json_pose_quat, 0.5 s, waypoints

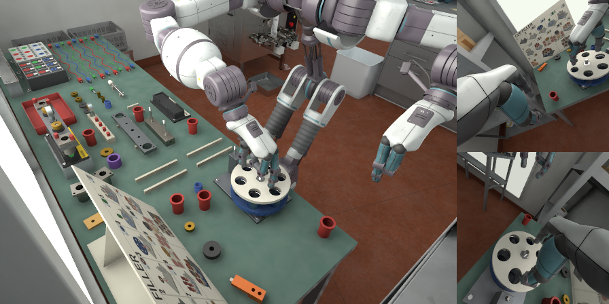R 577 352 115, -1 0 -100, -5 100 0, 61, tips 22 3 153, 21 113 155, 9 54 84. L 415 598 227, 0 0 -100, -100 -9 0, 27, tips 21 -25 153, 22 -91 155, 9 -54 93. Base. Camera 1019 753 710, -48 -57 -67, -78 62 3
{"right": {"position": [0.577, 0.352, 0.115], "rotation": [0.005, 0.023, -1.000, -0.001], "gripper": 0.061, "thumb": [0.022, 0.003, 0.153], "index": [0.021, 0.113, 0.155], "middle": [0.009, 0.054, 0.084]}, "left": {"position": [0.415, 0.598, 0.227], "rotation": [0.002, -0.738, 0.675, 0.000], "gripper": 0.027, "thumb": [0.021, -0.025, 0.153], "index": [0.022, -0.091, 0.155], "middle": [0.009, -0.054, 0.093]}, "base": [0.000, 0.000, 0.000]}

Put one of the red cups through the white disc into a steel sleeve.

{"right": {"position": [0.712, 0.291, 0.097], "rotation": [0.003, 0.135, -0.991, 0.001], "gripper": 0.060, "thumb": [0.022, 0.002, 0.153], "middle": [0.009, 0.054, 0.093]}, "left": {"position": [0.415, 0.598, 0.226], "rotation": [0.002, -0.738, 0.675, 0.001], "index": [0.022, -0.090, 0.155], "middle": [0.008, -0.055, 0.093]}}
